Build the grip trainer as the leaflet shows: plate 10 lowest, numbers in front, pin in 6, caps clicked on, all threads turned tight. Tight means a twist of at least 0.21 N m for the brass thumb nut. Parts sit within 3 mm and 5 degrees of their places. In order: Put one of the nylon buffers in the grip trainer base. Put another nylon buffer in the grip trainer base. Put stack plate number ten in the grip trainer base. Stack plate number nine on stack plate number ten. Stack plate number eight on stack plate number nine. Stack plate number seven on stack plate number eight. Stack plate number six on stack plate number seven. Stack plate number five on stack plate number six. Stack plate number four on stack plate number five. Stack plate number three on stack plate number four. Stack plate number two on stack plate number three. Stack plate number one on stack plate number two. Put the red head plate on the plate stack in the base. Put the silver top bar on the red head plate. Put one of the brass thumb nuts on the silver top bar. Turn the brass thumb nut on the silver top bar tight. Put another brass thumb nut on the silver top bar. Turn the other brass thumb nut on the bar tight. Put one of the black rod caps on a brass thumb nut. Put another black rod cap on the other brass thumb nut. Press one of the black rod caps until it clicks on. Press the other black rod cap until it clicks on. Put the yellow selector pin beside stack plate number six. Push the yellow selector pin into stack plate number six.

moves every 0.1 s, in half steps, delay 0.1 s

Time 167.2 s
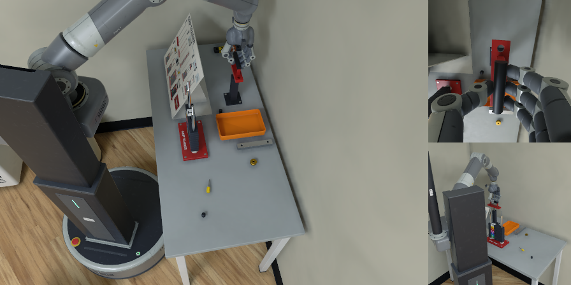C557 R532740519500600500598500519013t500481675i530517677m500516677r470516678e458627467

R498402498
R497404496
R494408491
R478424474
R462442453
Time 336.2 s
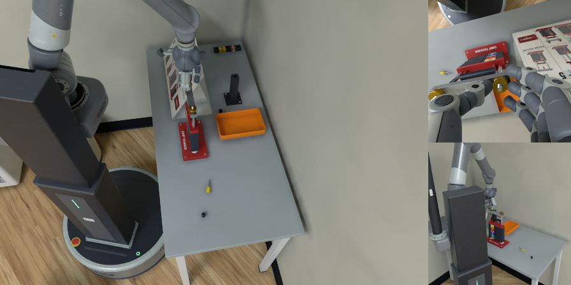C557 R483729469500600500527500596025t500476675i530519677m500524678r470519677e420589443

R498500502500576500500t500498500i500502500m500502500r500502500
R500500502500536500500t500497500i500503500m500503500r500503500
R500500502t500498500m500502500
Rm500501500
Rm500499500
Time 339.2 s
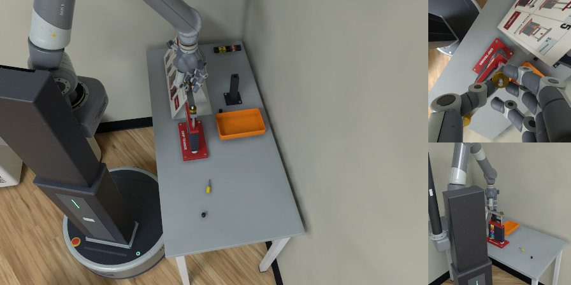C557 R485730467500600500571500570016t500481674i530514677m500520678r470496671e421590443

R498500500500536500500
R498500500500538500500
R498500500500538500500
R498500500500538500500
R498500500500538498500
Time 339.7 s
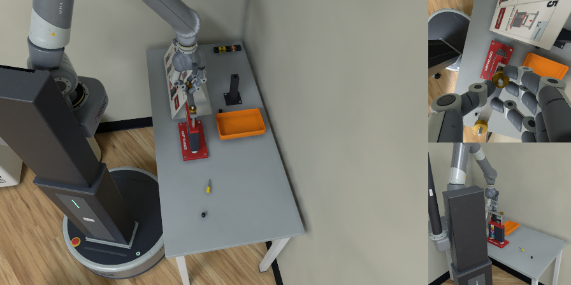C557 R484730466500600500591500541015t500481674i530514678m500520678r470495671e420589445

R498500500500538498500
R498500500500540500500
R498500502500540500500
R498500502498538500500
R498500502498538500500
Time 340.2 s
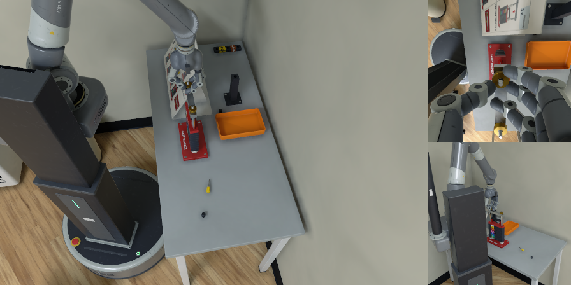C557 R483730466500600500600500508015t500481674i530514678m500520678r470495671e418589446

R498500502500540500500
R498500502500532500500i500484493m500480492
hold
R502500500500508500500t500523489i500485493m500477491
hold
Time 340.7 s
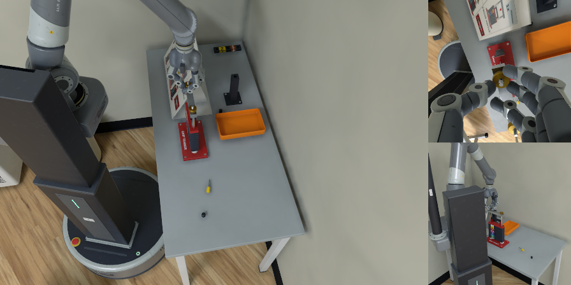C557 R482730467500600500599500489017t500482674i530514678m500522679r470495671e417589447

hold
R502500500500518500500
R500500500500530500500
R500502500500534500500m500475489
R502502498500534500500
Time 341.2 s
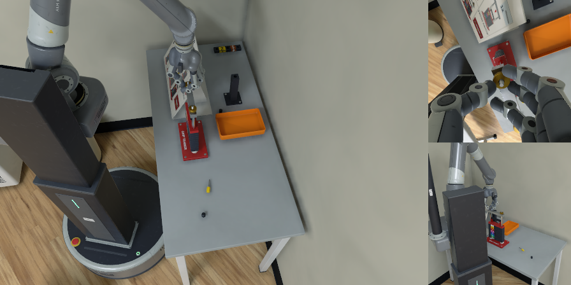C557 R482729467500600500597500474019t500483673i530512677m500525680r470495671e417589447

R499504496498534500500t500521491i500488494m500471487
R500504498498532500500t500519492m500474489
R501506496498520500500i500491496m500480493r500501501
hold
Rt500516493i500492497m500480493
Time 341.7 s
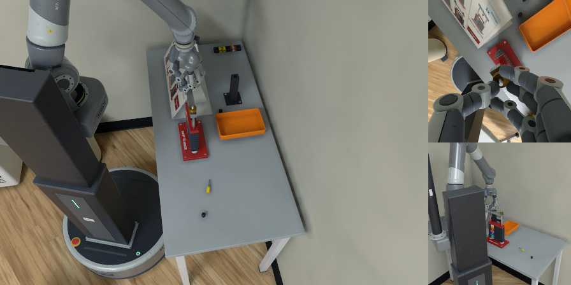C557 R482729467499600500590501456011t500488671i530508675m500522679r470496672e416589448

R501510496500504498500t500517493r500499500
hold
Rt500518491i500491496m500479492r500498499
R501510496r500499499
Rt500511495i500497498m500484494r500506502
Rt500497501i500507501m500494497r500519505
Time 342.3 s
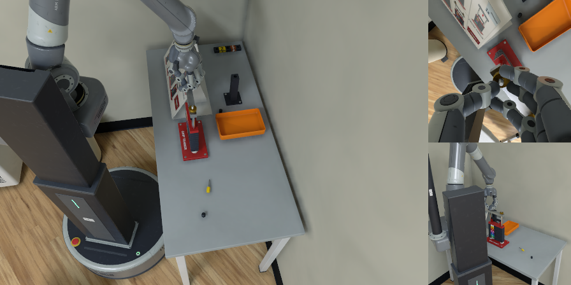C557 R482729467500600501590500456011t500488671i530508676m500522679r470495672e416589448

Rt500487505i500515503m500501499r500522506
Rt500485505i500517503m500501499r500523505
Rt500483506i500519504
Rt500482506i500509501
Rt500482506i500502500
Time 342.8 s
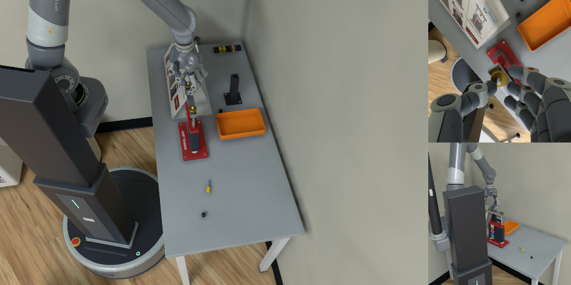C557 R482729467500600500589500455024t500476675i530525678m500523678r470522678e416589448

Ri500498500
Rt500501500
Rt500506498
Rr500502500
hold
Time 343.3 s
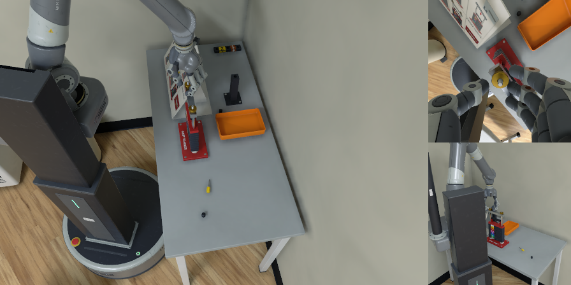C557 R482730467500600500589500455028t500472676i530524678m500523678r470523678e416589448

R500498500
R502486500500498500500
R507472503500494500500t500501500
R522454510500482500500
R540448518500464500500r500499500
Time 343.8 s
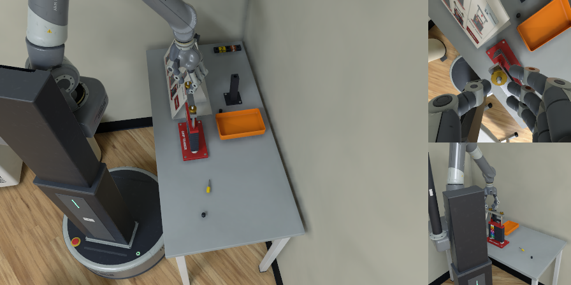C557 R484724468500600500592500461026t500474676i530524678m500523678r470524678e414588446

R556468527500444502500
R566498532500426502500
R561538531500416500500
R549568529500412498500
R540584529500410498500
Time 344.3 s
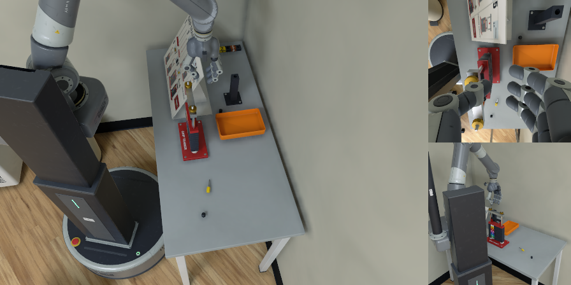C557 R499727476499600500596501530026t500474676i530524678m500523678r470523678e428595452

R540590529502410500500
R540592527502412500500e582554504
R540590527502412498500
R540590527502410498500
R540590529502410498500
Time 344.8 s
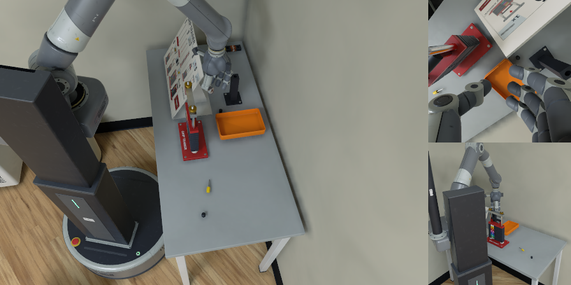C557 R511752483499600499539501592026t500474676i530524678m500523678r470523678e450611455

R540590529502410498500
R536588527502410500500
R528582527502410500500
R520576527502410498500
R505566525502410498500
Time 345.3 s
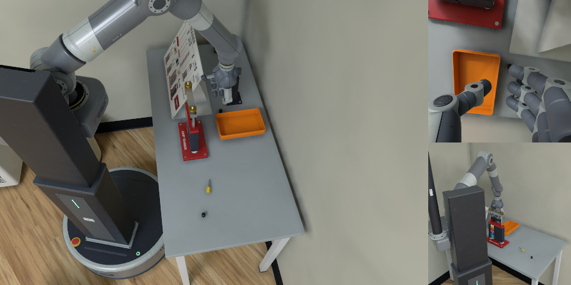C557 R520775491499600499455500589026t500474676i530524678m500523678r470523678e467632454

R493554524502412498500
R488548523502416498500
R488542521502422500500
R491532516502442500500
R494520509500462500500
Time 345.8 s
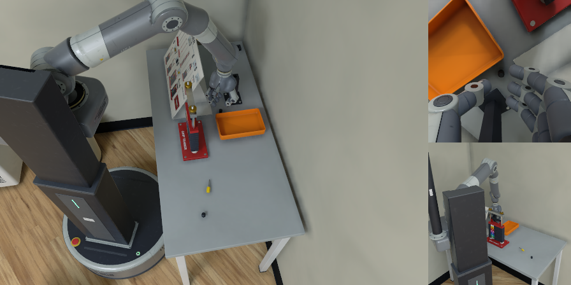C557 R517788497500600500407500536026t500474676i530524678m500523678r470523678e473642453

R496510503500480500500
hold
hold
hold
R500512502
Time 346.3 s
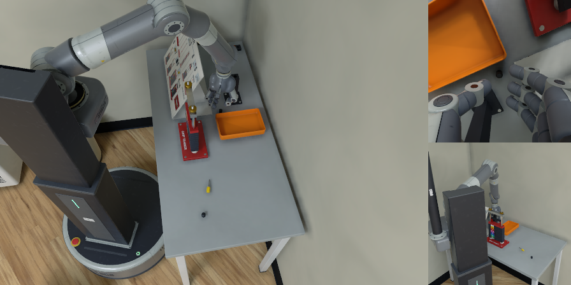C557 R517789497500600500404500527026t500474676i530524678m500523678r470523678e473644453

R500526502
R498540500
R498546500
R500542500500500498500
R502532500
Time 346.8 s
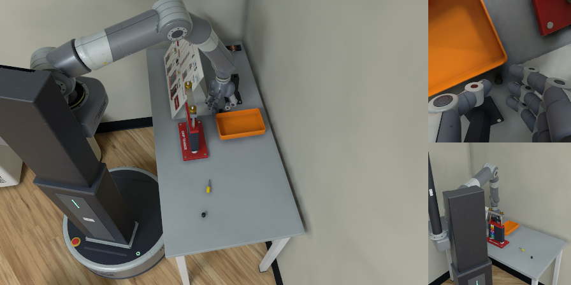C557 R517799498500600500404500527026t500474676i530524678m500523678r470523678e475651455

R498522500
R500512500
R500506500
hold
Rt500504500i500495500m500496500r500496500
Rt500505500m500495500r500495500
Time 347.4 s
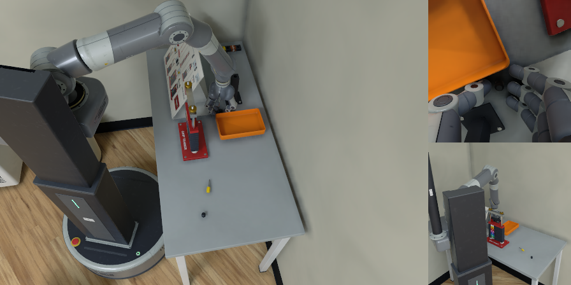C557 R517803498500600500404500527026t500474676i530523678m500523678r470523678e476654456

Ri500495500r500495500
Rt500505500i500494500m500495500r500495500
Rt500505500i500495500m500495500r500495500
Ri500495500m500495500r500495500
Rt500501500i500499500m500499500r500500499
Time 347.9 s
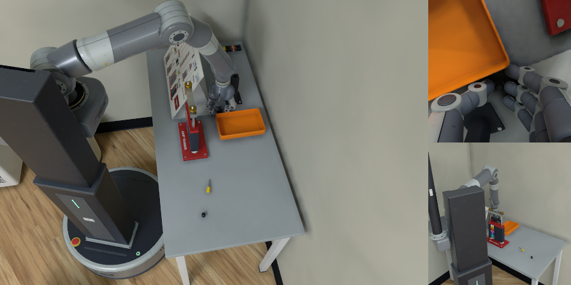C557 R517803498500600500404500527014t500480676i530516678m500517678r470516678e476654456

Rt500503499i500499499m500498499r500500499
Rt500506497i500498498m500497498r500499499
Rt500507497m500496498r500498499
hold
Ri500498500m500494498r500498500
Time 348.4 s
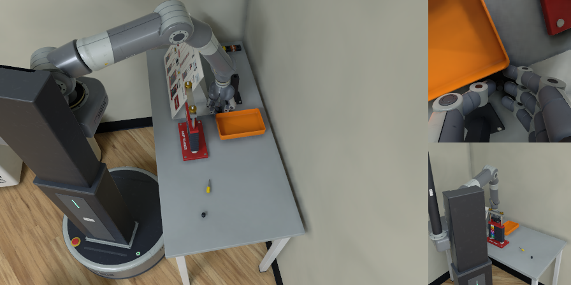C557 R517803498500600500404500527012t500482675i530512677m500517678r470514677e476654456

hold
Ri500499500
hold
R500498500
R500488500
R500472500
R500452498500502500500
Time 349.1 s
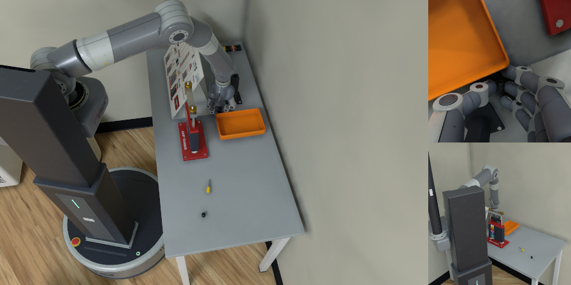C557 R517801498500600500404500527012t500483675i530511676m500518678r470512677e475652456

R501432496
R504412489500504500500
R508398478500508500500
R512384467500512502500
R511378463500514502500
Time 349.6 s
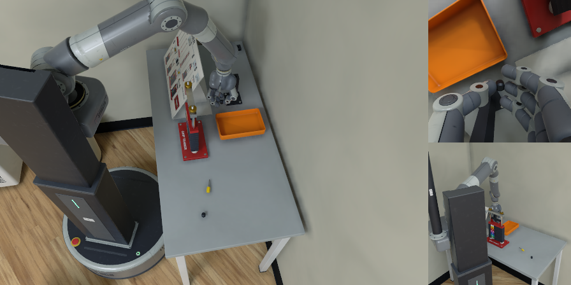C557 R518778494501600500405501532012t500483675i530511676m500518678r470512677e469632448

R505376462498512502500
R491376467498512502500
R474378473500510502500
R460378473500508502500
R452378475498508500500
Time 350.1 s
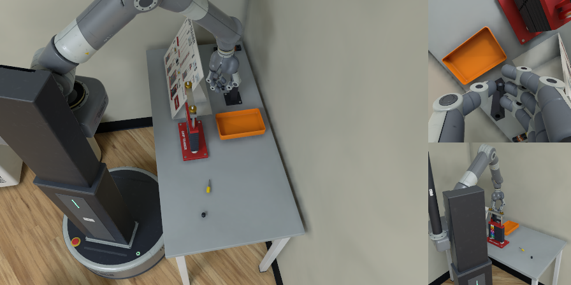C557 R516744485501600501409500542012t500483675i530511676m500518678r470512677e453608437

R448384476498510502500
R435408472498510502500
R424438464498510502500
R411472461500512502500
R406498458500512502500
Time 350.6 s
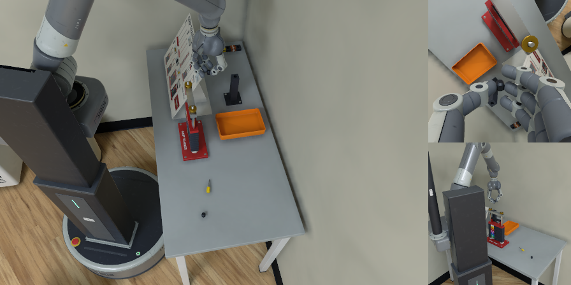C557 R498719477501600500414501551012t500483675i530511676m500518678r470512677e428591432

R422510465498508502500
R448510476498506502500
R475506489
hold
hold
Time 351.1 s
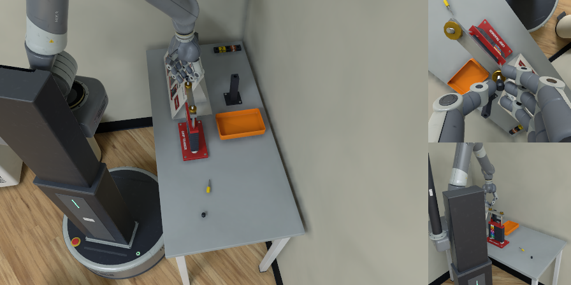C557 R483721470501600500417501556012t500483675i530511676m500518678r470512677e418587431

hold
R502502500
R502506500
R504510499
R502512500
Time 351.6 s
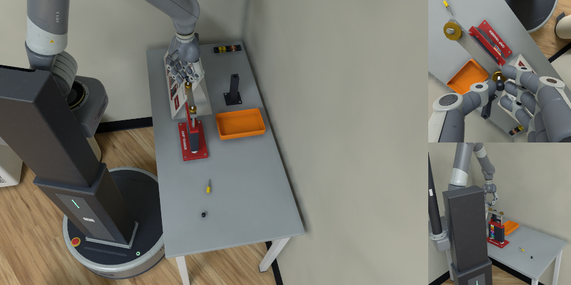C557 R483722470500600500417500556012t500483675i530511676m500518678r470512677e420588431

R500514500
R500514500t500504499m500492498
R500510500
R500506500
hold
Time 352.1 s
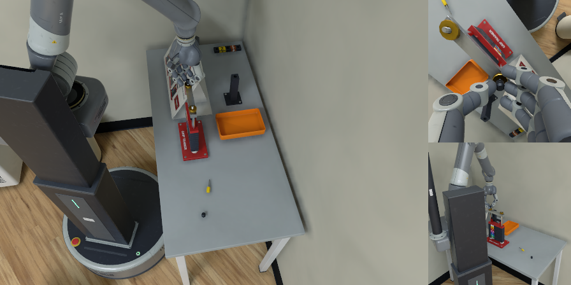C557 R483725470500600500417500556012t500482675i530511676m500517678r470512677e422588431

hold
hold
Rt500503499m500496499
Rt500500499m500499500
Rt500498500i500502500m500501500r500502500
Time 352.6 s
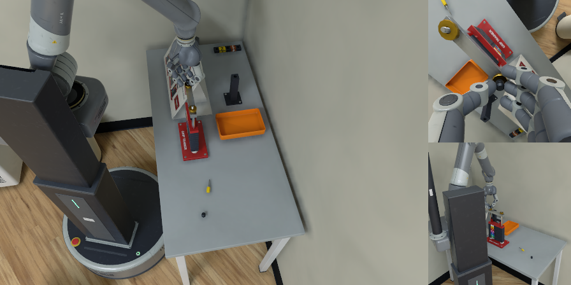C557 R483725470500600500417500556012t500482675i530511676m500517679r470512677e422588431

Rt500497500i500503500m500503500r500503500
Rt500496500i500505500m500504499r500505500
Rt500496500
Ri500506501r500505501
Ri500505501r500504501
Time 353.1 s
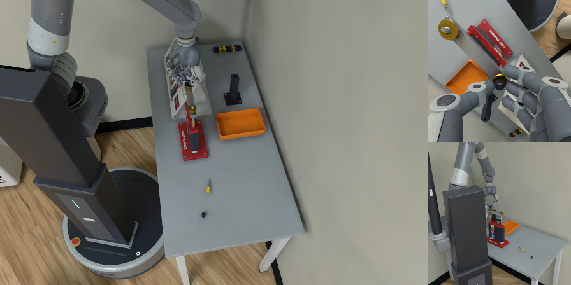C557 R483725470500600500417500556020t500478675i530516676m500521678r470517677e422588431

Ri500505501r500504501
Ri500503501
Rt500499501
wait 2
R500490500
R500474500
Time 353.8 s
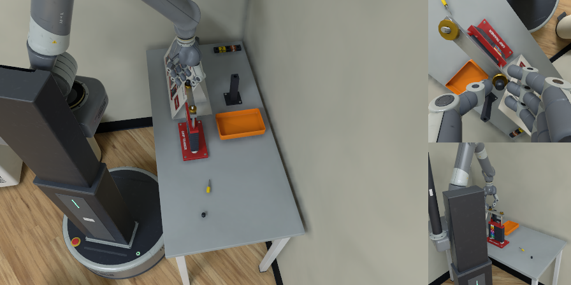C557 R483725470500600500417500556023t500476676i530521678m500522678r470521678e422588431

R500450500
R500436500
R500440500
R500454500
R500474500
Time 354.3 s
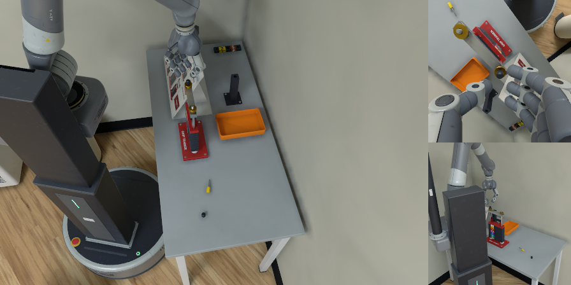C557 R483711470501600500417501556023t500476676i530521678m500522678r470521678e411585430

hold
hold
hold
hold
B499500499
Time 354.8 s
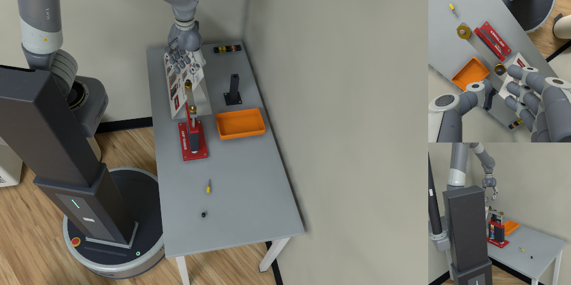C557 R483709470500600500417500556023t500476676i530521678m500522678r470521678e411585430

B492500495
B480500487
B466500481
B454500478
B446501471
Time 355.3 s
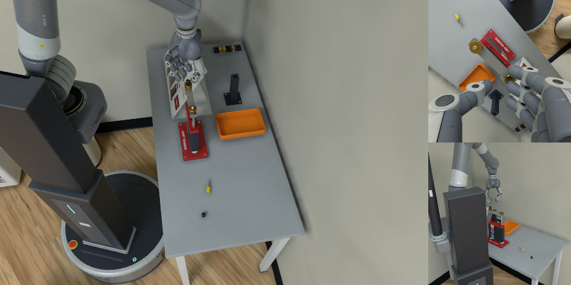C557 R485709452500600499421500561023t500476676i530521678m500522678r470521678e410585414

R499500498 B443501467
R501500497 B442501466
B446500468
B454500471
B464499476
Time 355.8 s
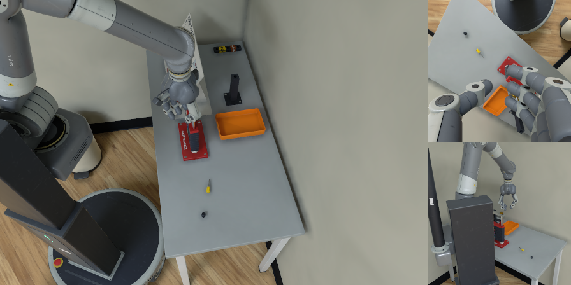C557 R482709408500600500430500571023t500476676i530521678m500522678r470521678e403585382

B477499485
R500500504 B491499493
hold
hold
R500500500
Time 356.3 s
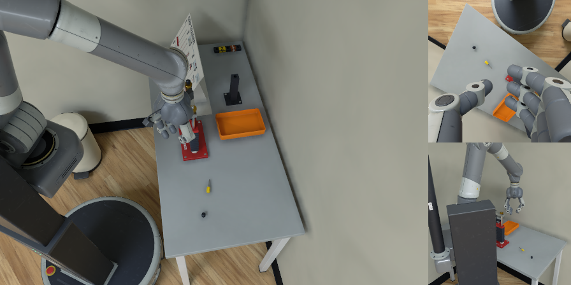C557 R481709397500600500432500574023t500476676i530521678m500522678r470521678e401585375

hold
hold
hold
hold
hold
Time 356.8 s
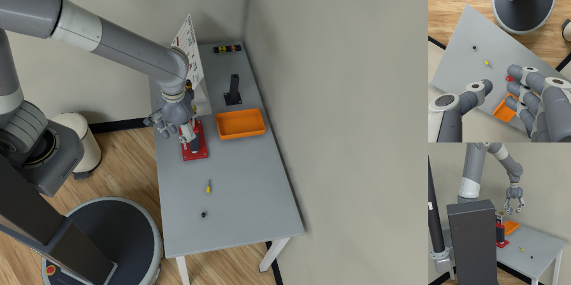C557 R481709396500600500433500574023t500476676i530521678m500522678r470521678e401585375

R504516494500498500500t500498500i500503500m500501500r500503500 B500500500
R509538487
R518566476500494500500i500502500r500502500
R525586468500492500500m500501500
R527602463500492500500
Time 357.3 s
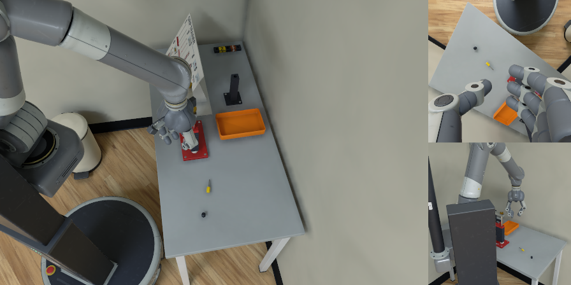C557 R483720392500600500430500572026t500474676i530523678m500523678r470523678e412589372

R528610460500490500500
R529612458501490497500
R529612458501490497500
R529612458499490498500
R530612460499490498500
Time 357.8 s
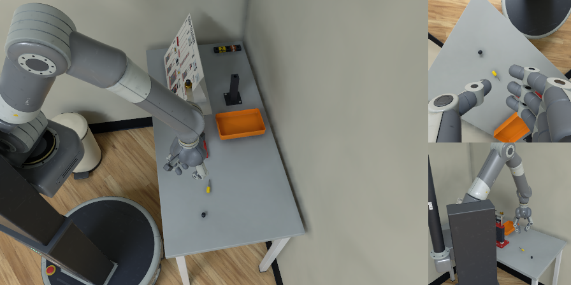C557 R491750381499600500424499565026t500474676i530523678m500524678r470523678e437604365

R530612460499490498500
R530610460501490497500
R528604460501490497500
R525594464499492498500
R519570474499494498500
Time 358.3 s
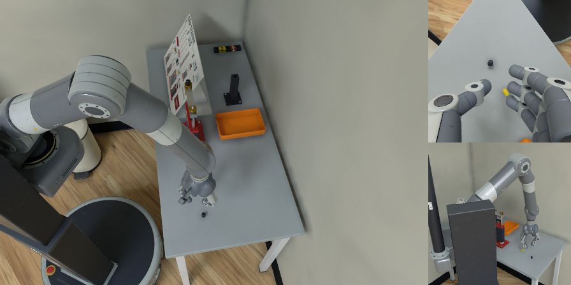C557 R499781370499600501418499558026t500474676i530523678m500524678r470523678e456626358

R512546483499496498500
R505522491
hold
R500498500499500498500
hold
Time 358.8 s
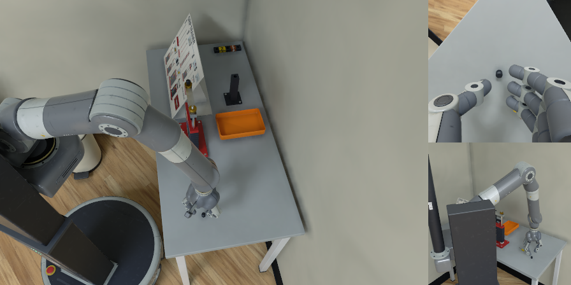C557 R501789367499600500417499556026t500474676i530523678m500524678r470523678e459631357

R500502500
R500512500
R500524500
R500538500
R500548500
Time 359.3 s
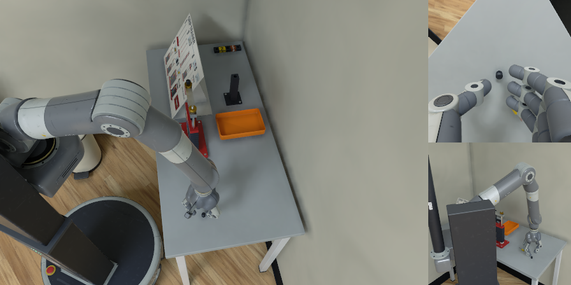C557 R502793367500600500417500556026t500474676i530523678m500524678r470523678e461635358

R501544502
R501532502
R500520500
R500512500
R500506500
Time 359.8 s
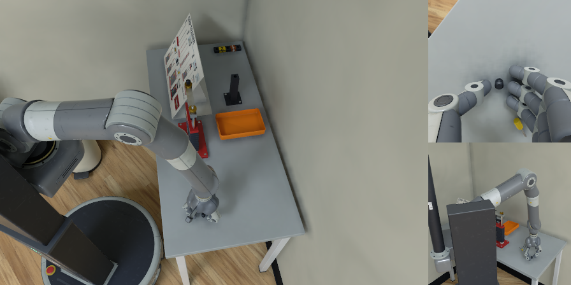C557 R502802367500600500417500556026t500474676i530523678m500524678r470523678e465642358

hold
hold
Rt500505500i500495500m500495500r500495500
hold
Rt500506500i500495500m500495500r500495500
Rt500506500i500495500m500495500r500495500
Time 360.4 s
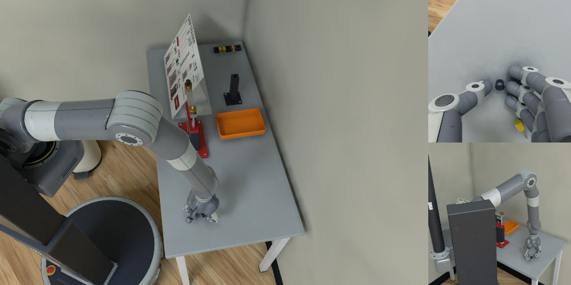C557 R502803367500600500417500556019t500477676i530520678m500520678r470520678e465642359

Rt500506500i500495500m500495500r500495500
Rt500506500i500495500m500495500r500495500
Rt500502499i500500499m500499499r500500499
Rt500504497i500500499m500497498r500500499
Rt500507497i500499499m500495498r500499499
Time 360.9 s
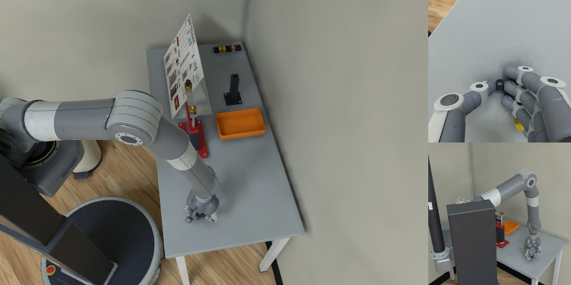C557 R502803367500600500417500556013t500481676i530515678m500518679r470515678e465642359

Rt500507497
Rm500494498
Ri500498500r500498500
Rm500493498
hold
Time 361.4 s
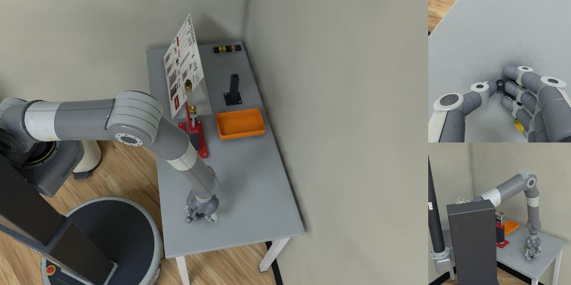C557 R502803367500600500417500556011t500484675i530512677m500518678r470512677e465642358

hold
R500492500
R500484500
R499468503500498500500
R497454508500496500500
R491440524500492500500t500505499m500492498
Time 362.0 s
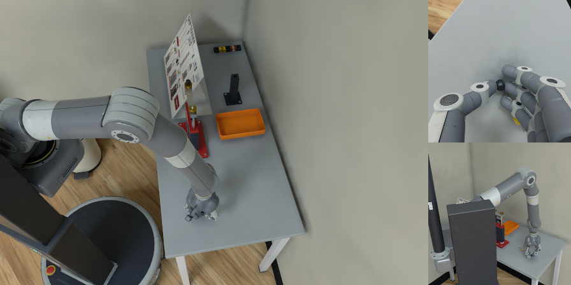C557 R501796368500600500416500555011t500484675i530512677m500518679r470512677e462637358

R487428544500486500500
R482416561500480500500
R479410572500476500500i500499500m500491497r500499500
R477408577501472502500
R477408579501472502500
